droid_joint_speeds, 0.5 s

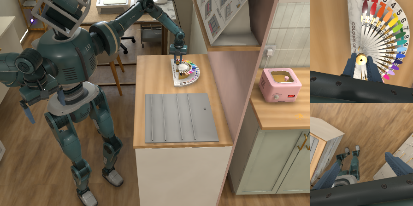R joints -15 132 41 99 -46 100 -147, 375 -300 506, 0 0 -100, 0 -100 0, 110. L joints 15 107 -79 74 140 -42 68, 149 712 97, 0 0 -100, 85 53 0, 25. Torso joints 489. Base. Camera 1137 -554 1191, -51 53 -68, 73 68 -1

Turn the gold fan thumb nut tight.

[0.00, 0.00, 0.00, 0.00, 0.00, 0.00, 0.00, 0.00, 0.38, -0.02, -0.21, -0.01, -0.23, -0.09, -1.86, 1.00, 0.000, 0.000, 0.000, 0.000]
